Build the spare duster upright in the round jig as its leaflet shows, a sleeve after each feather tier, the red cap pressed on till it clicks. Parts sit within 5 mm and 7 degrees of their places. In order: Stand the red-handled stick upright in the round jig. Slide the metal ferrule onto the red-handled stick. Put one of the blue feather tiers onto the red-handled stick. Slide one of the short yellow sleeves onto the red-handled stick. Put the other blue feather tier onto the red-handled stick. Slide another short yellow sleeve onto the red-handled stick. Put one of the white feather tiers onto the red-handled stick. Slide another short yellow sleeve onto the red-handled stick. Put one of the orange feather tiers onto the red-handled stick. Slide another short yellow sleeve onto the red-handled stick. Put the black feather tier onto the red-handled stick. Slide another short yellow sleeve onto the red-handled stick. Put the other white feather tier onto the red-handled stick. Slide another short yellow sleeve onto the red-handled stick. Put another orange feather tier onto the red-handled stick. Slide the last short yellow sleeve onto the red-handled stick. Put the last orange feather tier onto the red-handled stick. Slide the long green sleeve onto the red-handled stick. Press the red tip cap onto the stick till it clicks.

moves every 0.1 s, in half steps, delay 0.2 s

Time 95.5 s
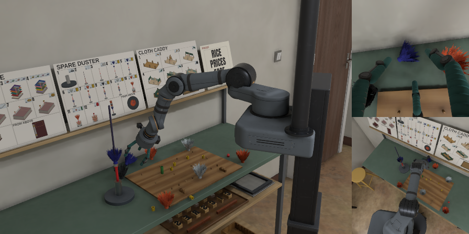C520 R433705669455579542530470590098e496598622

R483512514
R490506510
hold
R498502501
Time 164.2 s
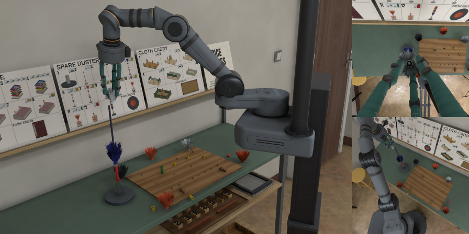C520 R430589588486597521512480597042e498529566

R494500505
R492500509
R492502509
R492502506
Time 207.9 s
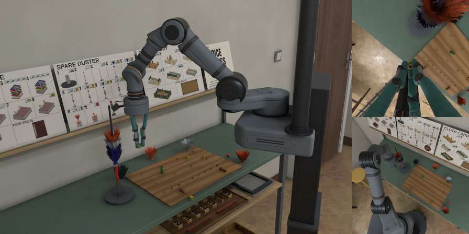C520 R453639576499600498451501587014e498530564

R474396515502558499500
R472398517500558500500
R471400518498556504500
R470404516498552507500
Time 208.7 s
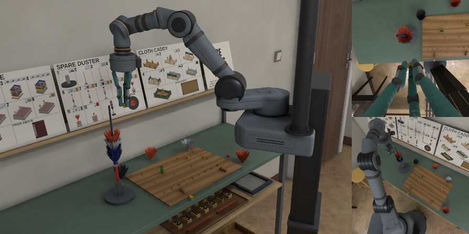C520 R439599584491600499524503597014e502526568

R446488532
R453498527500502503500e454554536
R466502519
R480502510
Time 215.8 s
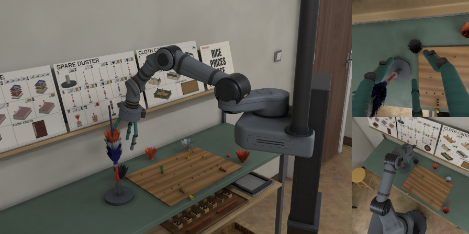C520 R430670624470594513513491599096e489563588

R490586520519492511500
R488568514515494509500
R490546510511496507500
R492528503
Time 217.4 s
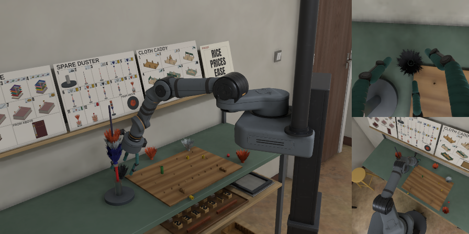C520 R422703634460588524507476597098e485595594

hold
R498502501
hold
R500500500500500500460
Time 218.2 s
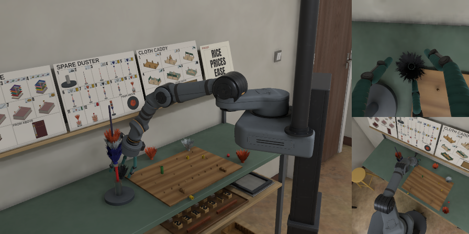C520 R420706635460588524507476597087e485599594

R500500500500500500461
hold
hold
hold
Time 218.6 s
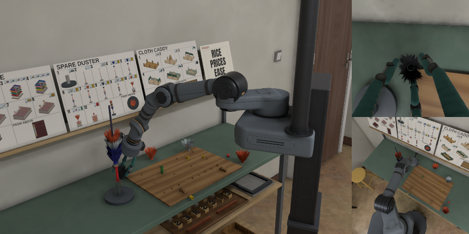C520 R420706635460588524507476597053e485599594

hold
hold
hold
R502494499500500500496
R503488495
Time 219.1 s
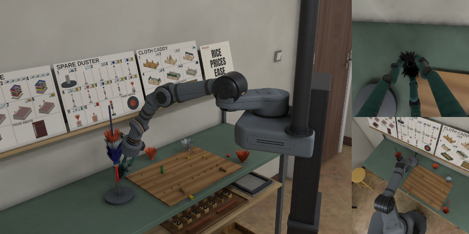C520 R420706635460588524507476597042e485599594

R511480489499502498500
R522476483498502497500
R531470478499502496500
R537466473498504494500
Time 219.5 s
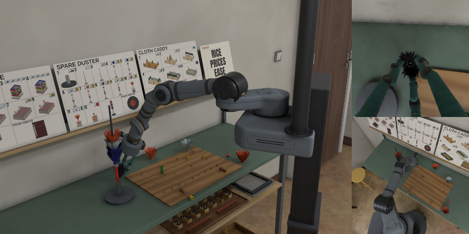C520 R422703633460588524507477597042e485593593

R537454476497504492500
R533442484497504492500
R527432492497504492500
R523428497497504492500
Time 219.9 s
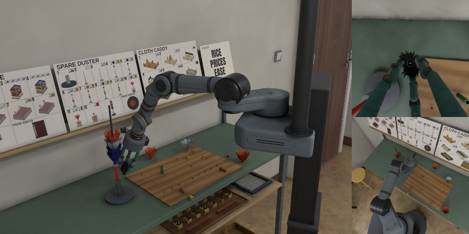C520 R429694628464590524509478597042e487580588

R520424502497504492500
R517422505497502492500
R517422502497502492500
R516424498495502494500
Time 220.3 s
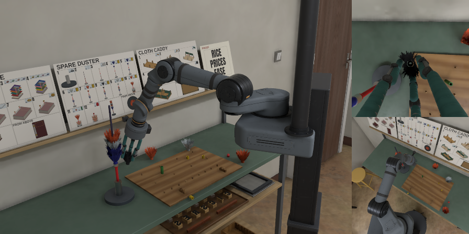C520 R433678627468592523510479597042e490566586

R519428488496500495500
R520428480
R522428470498500497500
R523426461496498495500
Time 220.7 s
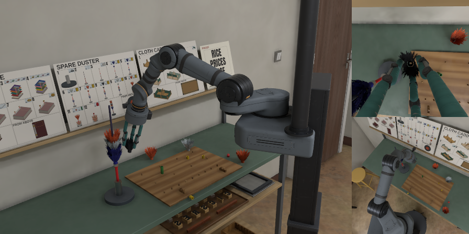C520 R437662626471593521510481598042e495552583

R524424456
R523420454498500497500
R523414451496500495500
R521412453498500494500
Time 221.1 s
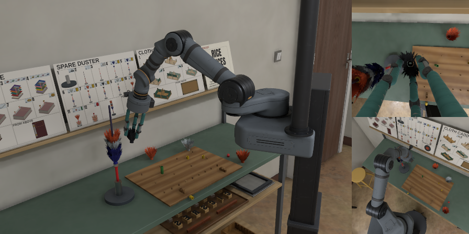C520 R442646617472594519509483598042e502539574

R515406458498500494500
R512402463497502492500
R507402467495502491500
R501404469497502492500
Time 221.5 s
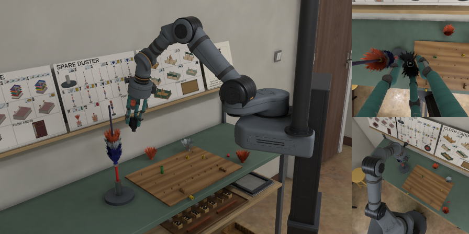C520 R447626607475595518509484598042e510528565

R491414469497502492500
R484426467497502492500
R474442464498502494500
R466452463498502497500
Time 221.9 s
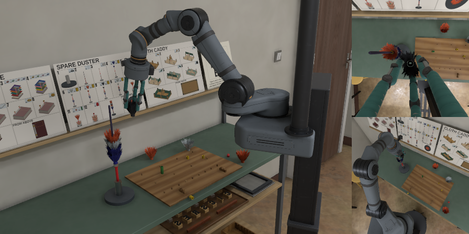C520 R446606600480597516509486599042e512523562

R464462464499502498500
R464470470499502498500
R466476476500502497500
R464478480
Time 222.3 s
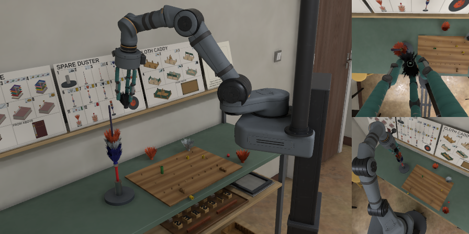C520 R440597592483597515510486599043e507525560

R468482485
R471484489
R478488495
R484490500
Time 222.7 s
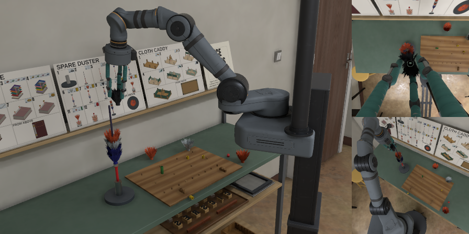C520 R433592588484598515511486598043e500529561

R490494500
R492496499500500500500
hold
hold
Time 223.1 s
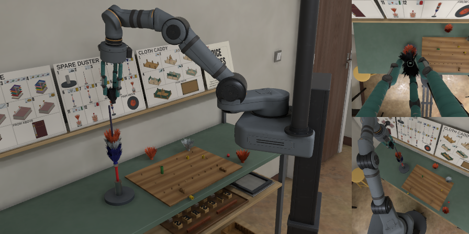C520 R430590588484598515511486598043e497531563

hold
hold
R498500501
R495500504
R492502506
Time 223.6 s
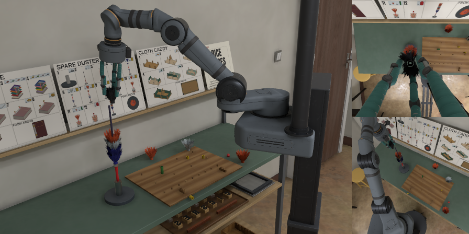C520 R429590588484598515511486598043e496532563

R492502509
R492502509
R491500507
R491500507
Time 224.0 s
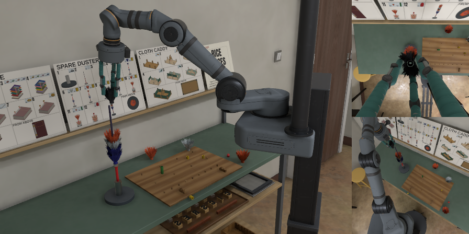C520 R428590589484598515511486598043e494534565

R491500507
R491502507
R492500509
R493500508
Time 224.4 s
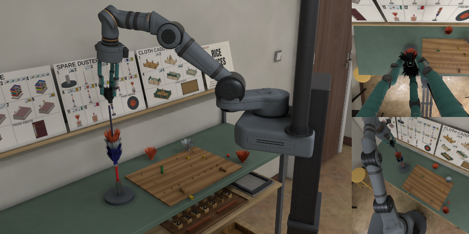C520 R426591591484598515511486598043e492536567

R492502506
R494504505
R495506504
R498510501
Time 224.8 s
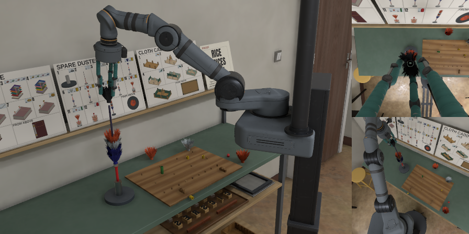C520 R424591592484598515511486598043e490538569

R500510500
R500508500
R500506500
R500504500
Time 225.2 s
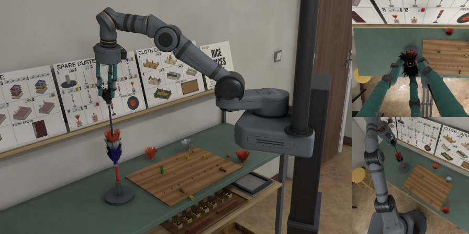C520 R424593593484598515511486598043e490538568

R500504500
R500504500
R500504497
R500506500
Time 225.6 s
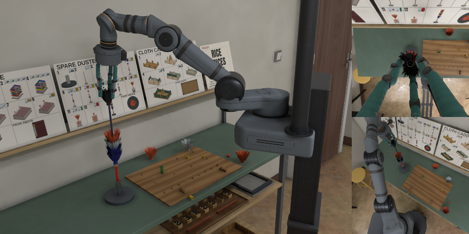C520 R424594593484598515511486598043e491538568

R500508500
R500508500
R500508500
R500508500
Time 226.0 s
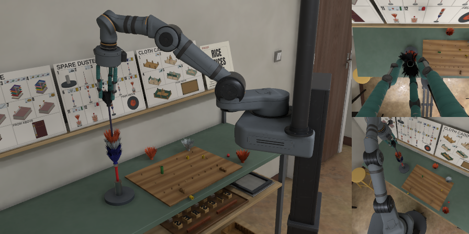C520 R424595592484598515511486598043e491537567

R500508500
R500506500
hold
hold
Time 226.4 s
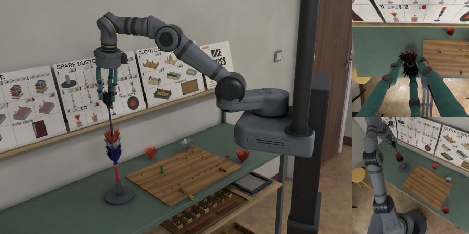C520 R424597592484598515511486598043e491537567

hold
R500504500
R500510500
R502522499
R502532499502500499514
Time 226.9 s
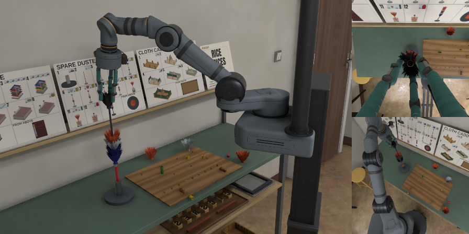C520 R424598592484598515511486598043e491537566

R499546498498500497500
R499558498493500495500
R500566503491500492500
R500568503488500491500
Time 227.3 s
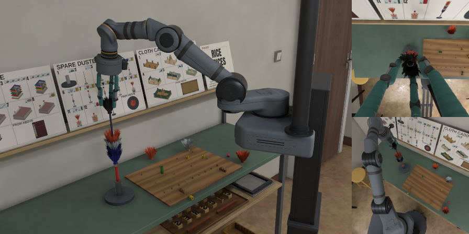C520 R424606592486598514511487599055e490540566

R498566501488500491500
R500564500489500493500
R500554500491500495500
R500542500492500496500
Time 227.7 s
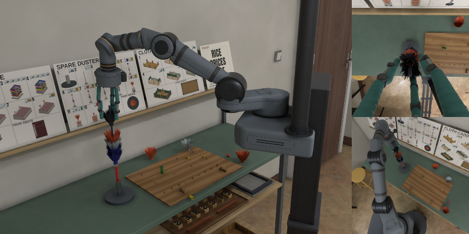C520 R424621592493600506510495599057e485548571

R500528500495500497500
R500518500498500497525
R499508498
hold
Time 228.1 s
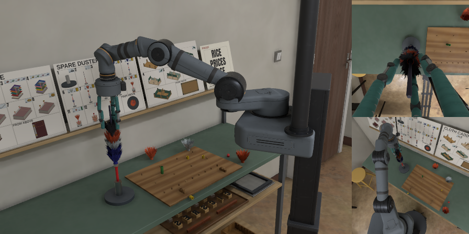C520 R424629592497600501510499600057e482553574

hold
hold
hold
hold
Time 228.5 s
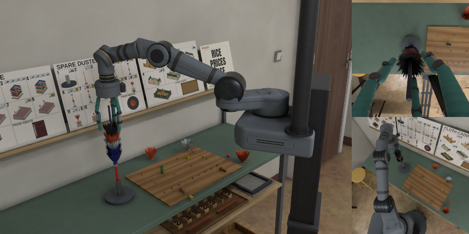C520 R424630592497600501510499600082e482553574

hold
R500492500
R501480502
R501464507
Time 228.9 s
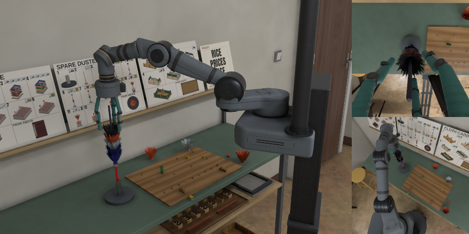C520 R424629592497600501510499600082e482553574

R501456517
R504462540
R508474565
R513488584
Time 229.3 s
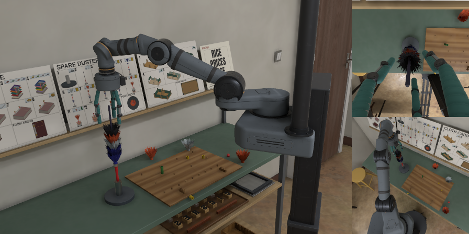C520 R424621596497600502510499600082e483551578

R519500589498500501460
R535514580498502501460
R552526566498504501460
R566536552500504503460
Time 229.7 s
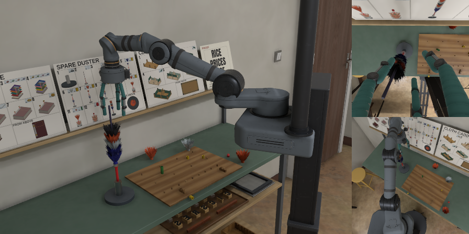C520 R429621615496600501511500599076e485552590

R576544547500504503463e550470499
R580546547500506503500
R580548547500506503500
R581550548500504503500
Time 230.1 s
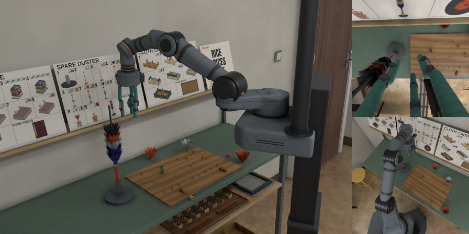C520 R444630625494600500514501599042e495546591

R580550547498504501500
R577548546498506501500
R578548548498506501500
R580548547498504501500
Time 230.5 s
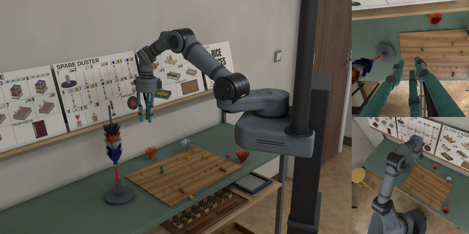C520 R461641636491600499518503598032e504544596

R581548548500504503500
R580550547500506503500
R580550547498506501500
R580548547498504501500
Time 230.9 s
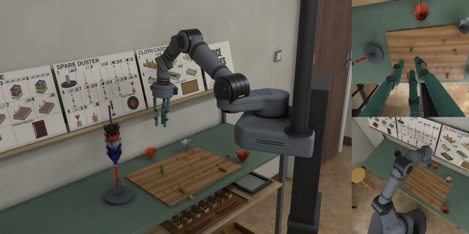C520 R479651646489599498521504598032e512547605

R580548547500504503500
R578548548500506503500e543532542
R579550545500506503500
R574550546500504503500
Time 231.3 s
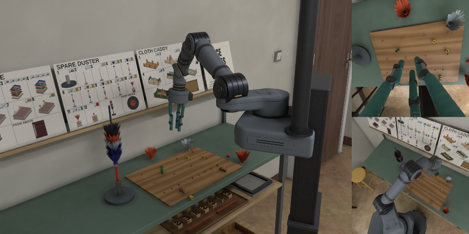C520 R496662656487599497524506597032e521552615

R570552547498504501500
R553556548498504501500
R536560546500504503500
R513564543
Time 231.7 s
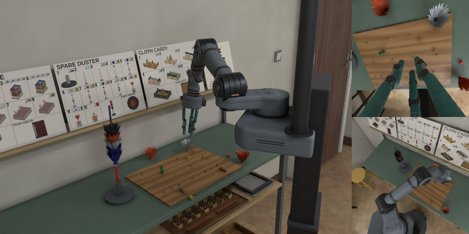C520 R511674667486599496527508596032e530561627

R497566541
R479562535
R472552529503502500500
R475536520
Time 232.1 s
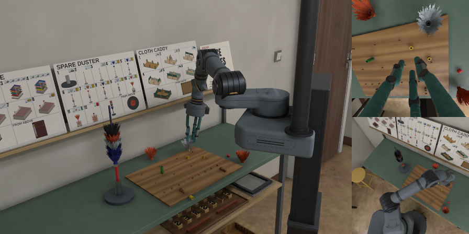C520 R511688675485599496528509596032e530575636

R484522512
hold
R496502501
hold
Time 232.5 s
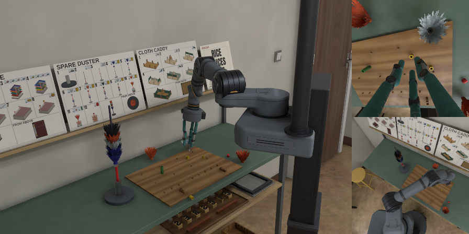C520 R508694678485599496529508595032e528581638

hold
R500512500
R499530498
R496552498
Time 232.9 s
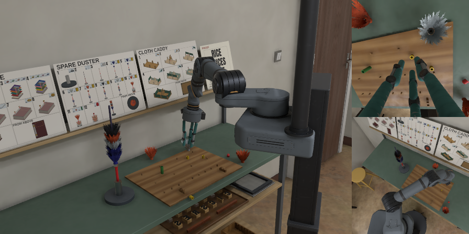C520 R507694678485599497529507595032e528582638

R495568497
R496568498
R496556498
R496536498
